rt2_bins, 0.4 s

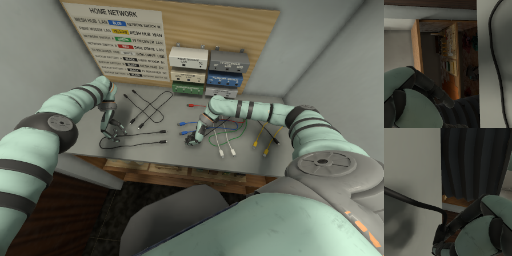R 378 -137 44, 29 64 -71, -91 42 0, 0, tips 12 32 105, 13 51 106, 5 37 53. L 479 128 82, -50 -42 -75, 64 -77 0, 16, tips 12 -19 105, 13 -59 105, 6 -36 63. Base. Head -22 50. Camera 122 -31 570, 50 -24 -83, -38 -92 4

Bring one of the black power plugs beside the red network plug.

0 119 133 105 127 128 154 255 128 128 128 128 128 128 128 128 128 128 128 128 128 128 128 203 128 128 128 128 128 128 128 128 128 128 128 128 128 128
